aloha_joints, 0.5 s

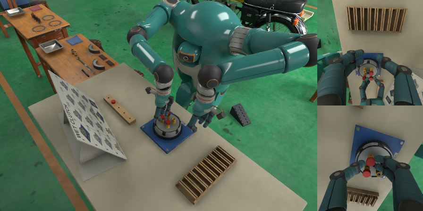R joints 105 6 -70 63 85 -93 -122, 443 160 111, 0 -1 -100, -94 -35 0, 22, tips 0 -20 146, 12 19 146, -12 18 146. L joints 137 90 -123 110 -68 77 36, 427 348 205, -1 1 -100, 100 -1 -1, 27, tips 0 23 145, 12 -22 146, -12 -22 146. Torso joints 459. Base. Camera 882 630 848, -46 -52 -72, -76 65 1
[2.397, 1.564, -2.147, 1.917, -1.185, 1.340, 0.628, 0.22, 0.000, 0.023, 0.145, 0.012, -0.022, 0.146, -0.012, -0.022, 0.146, 1.826, 0.105, -1.216, 1.108, 1.485, -1.616, -2.128, 0.17, 0.000, -0.020, 0.146, 0.012, 0.019, 0.146, -0.012, 0.018, 0.146, 0.459, 0.000, 0.000, 0.000]

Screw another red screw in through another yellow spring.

[2.397, 1.564, -2.147, 1.916, -1.184, 1.340, 0.628, 0.22, 0.000, 0.024, 0.145, 0.012, -0.022, 0.146, -0.012, -0.021, 0.146, 1.824, 0.107, -1.216, 1.115, 1.484, -1.615, -2.131, 0.10, 0.000, -0.015, 0.146, 0.012, 0.015, 0.146, -0.012, 0.013, 0.146, 0.459, 0.000, 0.000, 0.000]
